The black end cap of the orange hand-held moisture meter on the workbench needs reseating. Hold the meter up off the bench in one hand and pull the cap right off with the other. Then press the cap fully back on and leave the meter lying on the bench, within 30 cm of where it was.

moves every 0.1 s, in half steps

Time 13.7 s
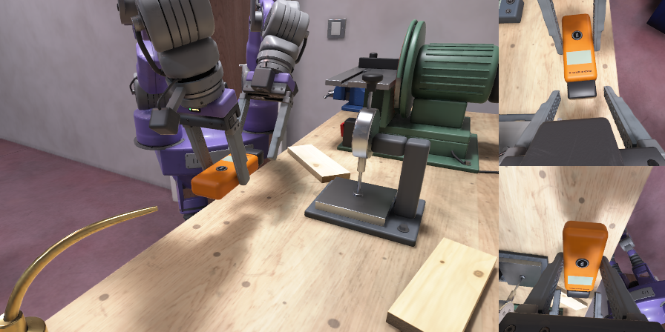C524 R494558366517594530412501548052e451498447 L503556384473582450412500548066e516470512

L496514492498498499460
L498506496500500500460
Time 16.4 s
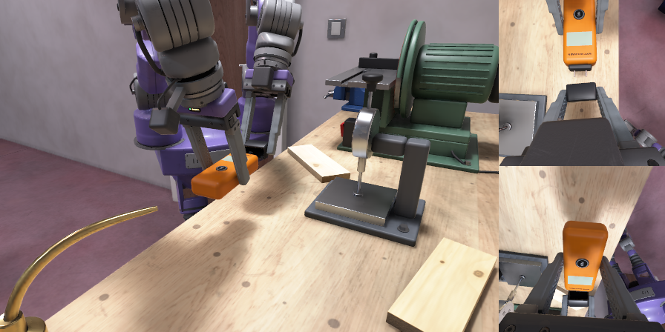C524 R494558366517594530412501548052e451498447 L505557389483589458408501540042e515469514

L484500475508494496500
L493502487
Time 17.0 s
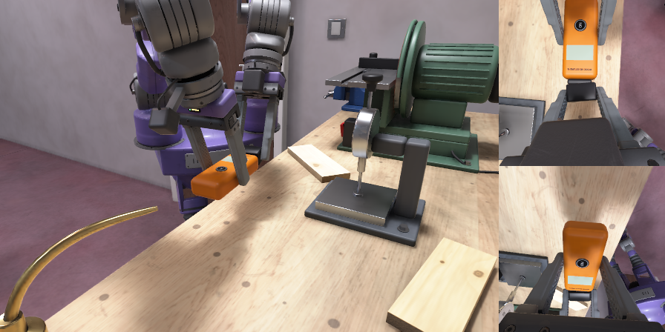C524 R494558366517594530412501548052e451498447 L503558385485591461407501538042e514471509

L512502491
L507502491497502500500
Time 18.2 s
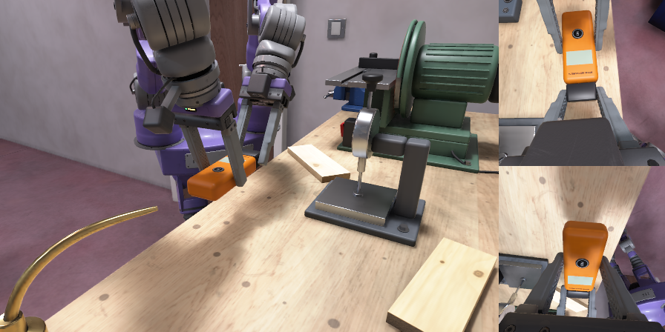C524 R493558365517594529413501549052e451498446 L502558382474583451412500547042e515471509

L490500480
L489500479
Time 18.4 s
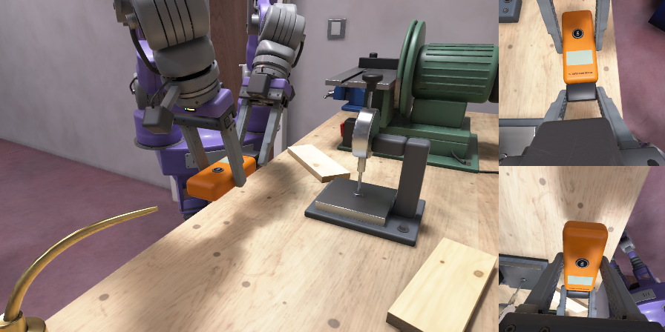C524 R492558365517594528413501549052e451498446 L502558381474583451412500547042e515471509

L487498477
L489498479
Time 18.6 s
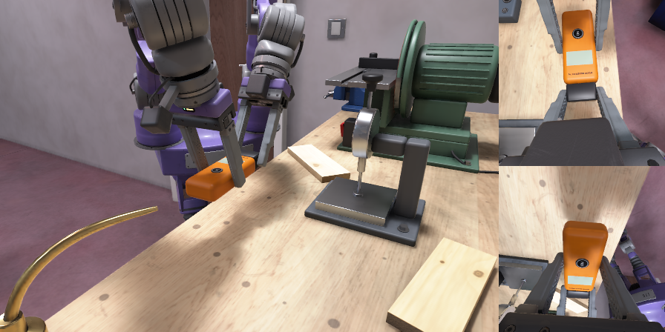C524 R492558364517595528413501549052e450498446 L501558381474583451412500548042e515472508

hold
hold
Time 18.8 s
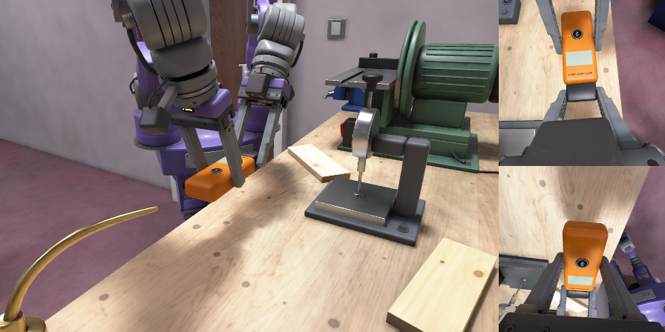C524 R492558364517594529413501549052e450499446 L501558380473583451412500548042e515472508

L494500488
L499500494
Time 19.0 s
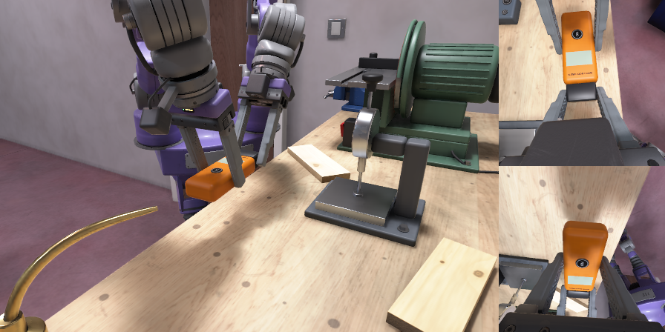C524 R492558364517594529413501549052e451499446 L501558381473583451412500548042e515472509

L503500500
L503500502
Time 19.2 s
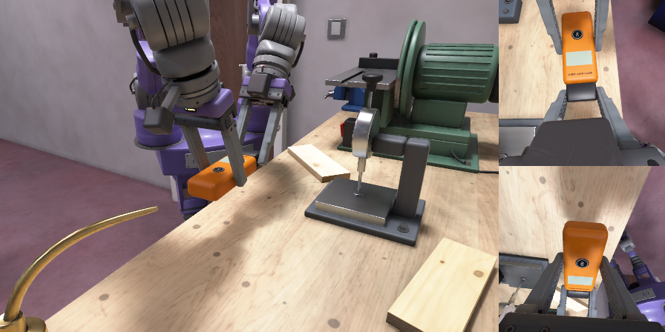C524 R493558365517594529413501548052e451498446 L502558382473583450412500547042e515471509

L503500505
L505500509
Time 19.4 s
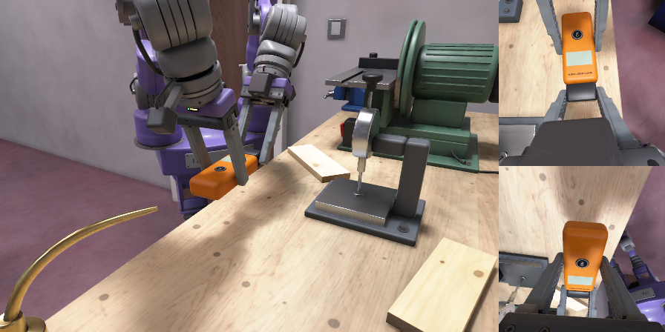C524 R493558366517594530412501548052e451498446 L502558382473582450412500547042e516471510

hold
hold
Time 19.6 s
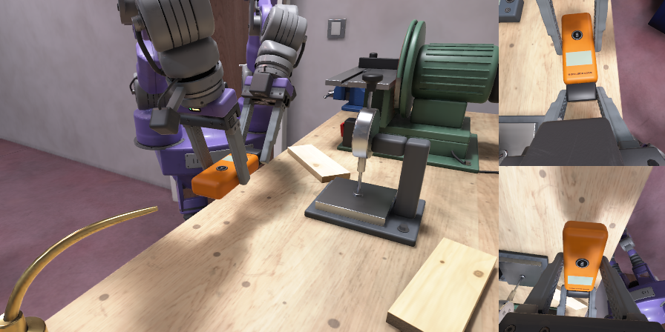C524 R494558367517594530412501548052e451498447 L503558383473582449412500547042e516471511

L502500501
hold
L502500501500500500515
hold
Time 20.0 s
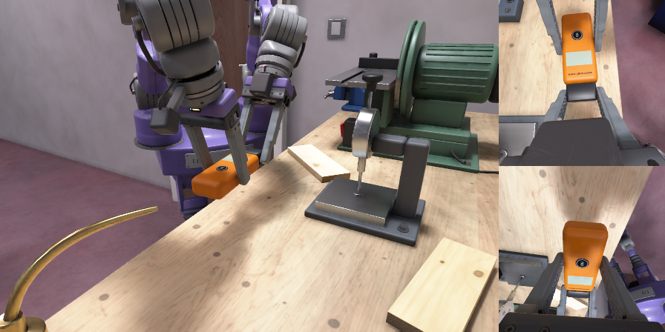C524 R494558367517594530412501548052e451498447 L503558383473582449412500547042e516471511

hold
hold
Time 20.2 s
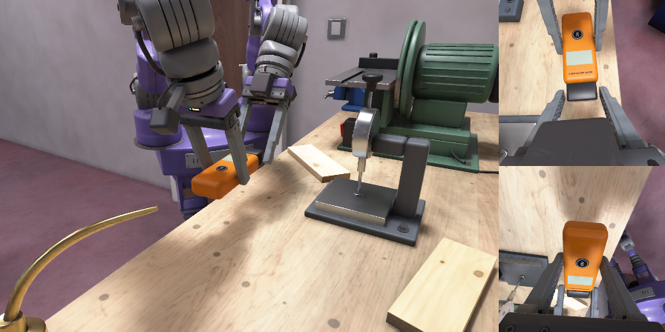C524 R494558366517594530412501548052e451498447 L503558383473582449412500547057e516470511

R500502500 L502498501501500498523
R498518499 L504486508
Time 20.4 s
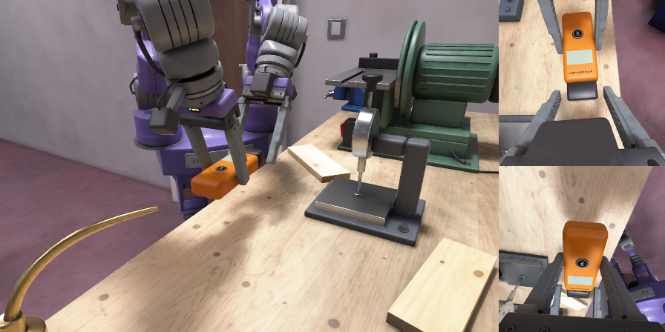C524 R494558366517594530412501548052e451498447 L503558383474582450412500547071e516470511

R498540499 L508470519
R500568497 L516452531
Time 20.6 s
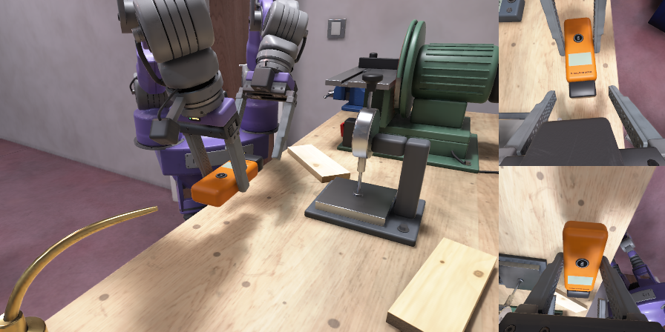C524 R493562366517594530412501548052e451498446 L504555385474583450412500547080e516469514

R500586497 L520440536
R500582500500500503500 L518446532
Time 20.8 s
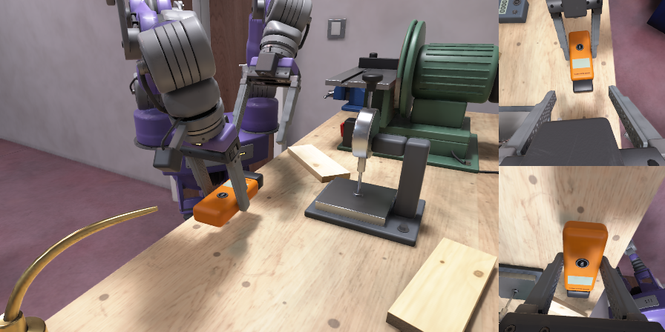C524 R493572366517594530412501548052e451500445 L506548389474583450412500547080e516468519

R500566503 L511462521
R503546502 L506482512
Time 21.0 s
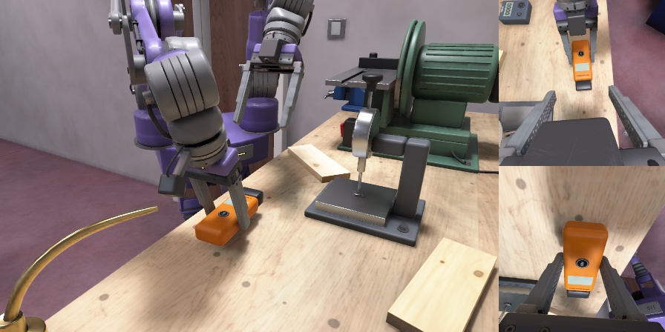C524 R493579366516594530412499548052e452501444 L507544392474583450412500547080e516467523

R502528501
R500512500 L500500500
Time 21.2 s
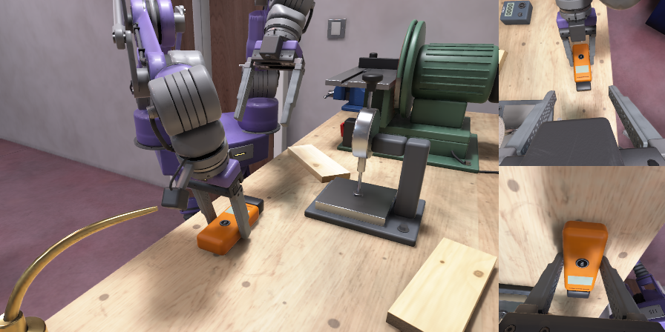C524 R494583366516594530412499548052e452502444 L507543392474583450412500547080e516466524

hold
hold
R500502500500500500517
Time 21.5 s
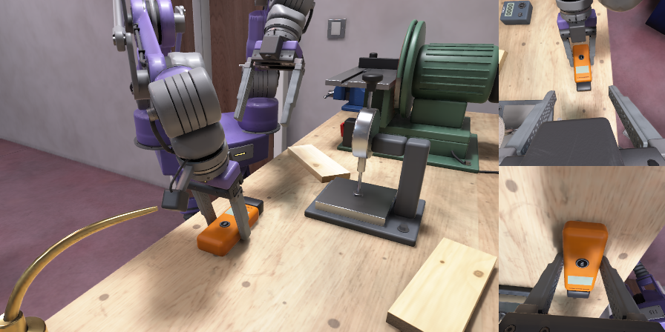C524 R494583366516594531412499548052e452502444 L507543392474582450412500547080e516466524

hold
hold
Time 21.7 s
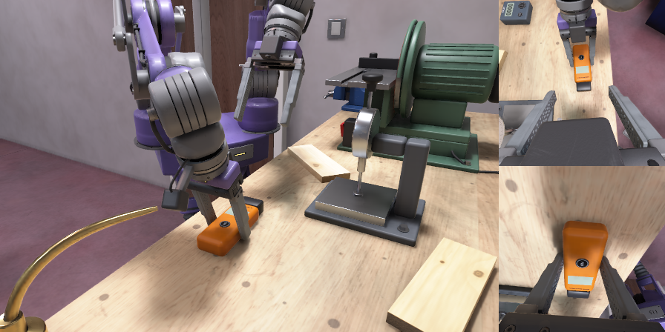C524 R494583367516594530412499548058e452502444 L507543392474582450412500547080e516466524

hold
hold
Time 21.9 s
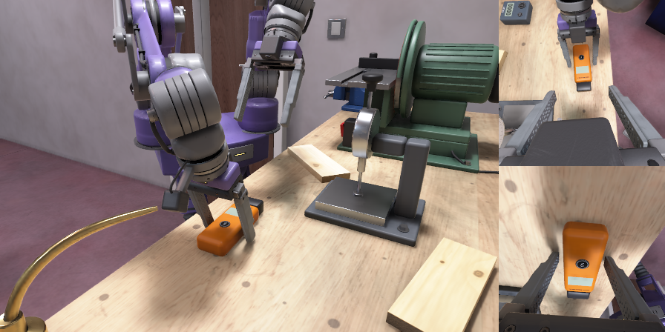C524 R494583366516594530412499548069e452502444 L507543392474582450412500547080e516466524

hold
R498490499500500500512
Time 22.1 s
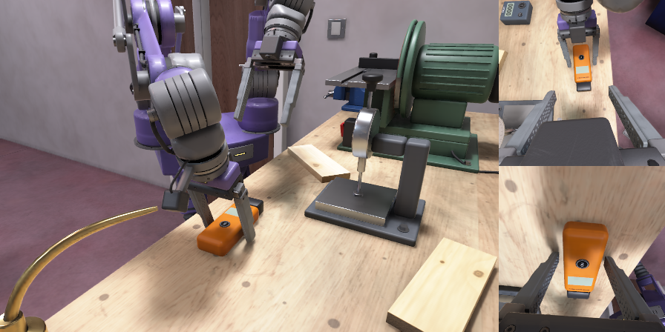C524 R494583366516594530412499548075e452502444 L507543392474582450412500547080e516466524

R497472495
R495446491
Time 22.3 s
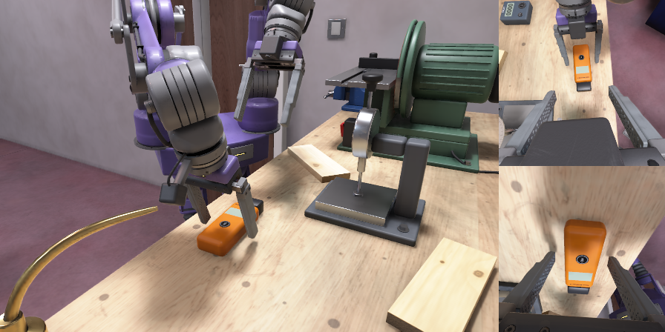C524 R493579366516594530412499548080e452502444 L507543392474582450412500547080e516466524

R493424487
R493422487
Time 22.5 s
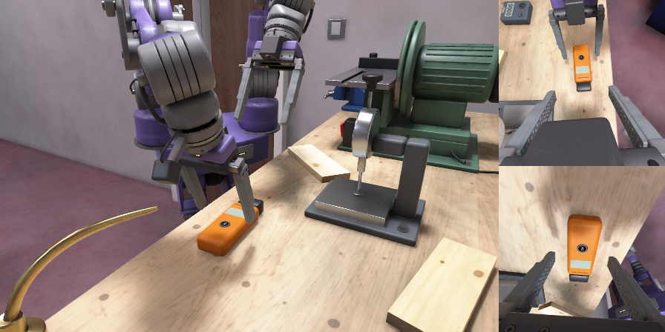C524 R492570364516594530412499548080e451501444 L507543392474582450412500547080e516466524

R494440488
R496464492
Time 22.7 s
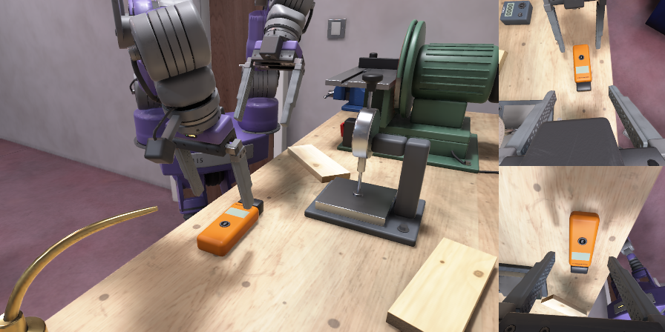C524 R492565363516594530412499548080e451502444 L507543392474582450412500547080e516466524

hold
R500498500
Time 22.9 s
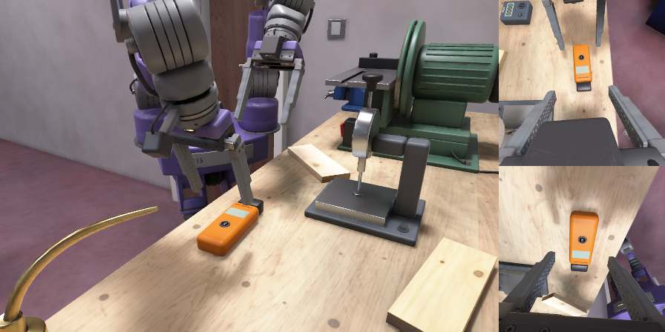C524 R492564363516594530412499548080e451502443 L507543392474582450412500547080e516466524

hold
hold
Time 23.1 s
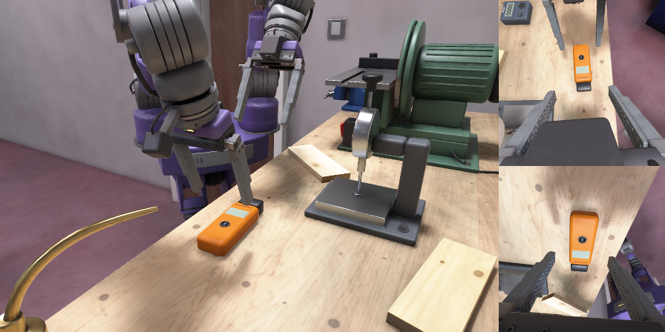C524 R492564363516594530412499548080e451502443 L507543392474582450412500547080e516466524

hold
hold
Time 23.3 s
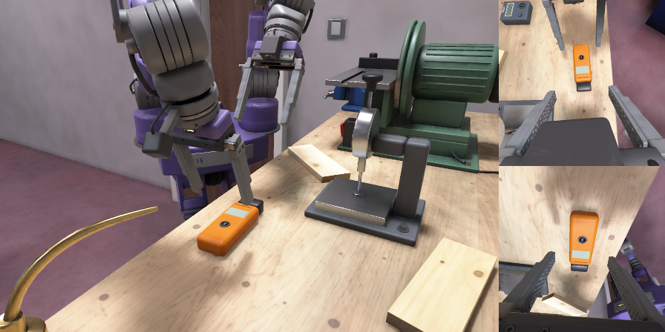C524 R492564363516594530412499548080e451502443 L507543392474582450412500547080e516466524

hold
hold
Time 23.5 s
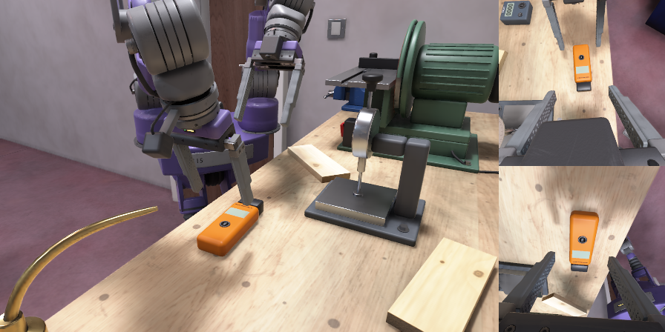C524 R492564363516594530412499548080e451502443 L507543392474582450412500547080e516466524

done
